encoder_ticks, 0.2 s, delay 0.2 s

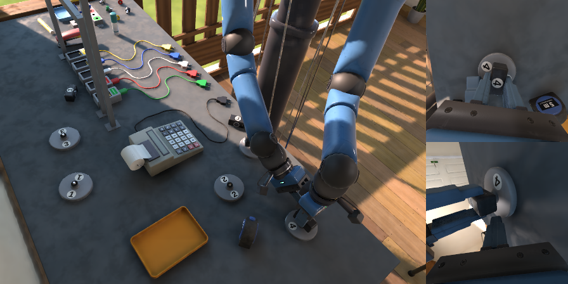R joints -39 22 52 56 -35 -161, 497 258 896, 25 81 -53, -14 -51 -85, 0. L joints 5 19 81 0 -100 -124, 549 253 921, 1 0 -100, 87 -49 0, 28. Torso joints 793. Base. Camera 1015 114 1678, -60 -19 -78, -41 91 9
1606,2302,2639,2684,1648,215,0,2101,2262,2970,2049,914,639,28,793,0,0,2048

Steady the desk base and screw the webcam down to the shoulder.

1604,2318,2599,2689,1653,205,0,2103,2262,2969,2048,910,153,0,792,0,0,2048
